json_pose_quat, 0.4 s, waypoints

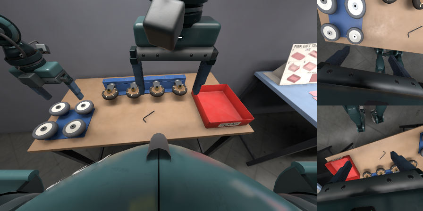R 287 -23 394, 0 0 -100, 0 100 0, 110. L 382 349 275, 1 -1 -100, 0 -100 1, 110. Base. Head 0 50. Camera 106 0 549, 64 0 -76, 0 -100 0
{"right": {"position": [0.287, -0.023, 0.394], "rotation": [0.000, 0.000, 1.000, 0.000], "gripper": 0.110}, "left": {"position": [0.382, 0.349, 0.275], "rotation": [0.005, 1.000, 0.002, 0.004], "gripper": 0.110}, "base": [0.000, 0.000, 0.000], "head": [0.001, 0.871]}

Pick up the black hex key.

{"right": {"position": [0.288, -0.023, 0.394]}, "base": [0.088, -0.061, 0.043], "head": [0.003, 0.871]}
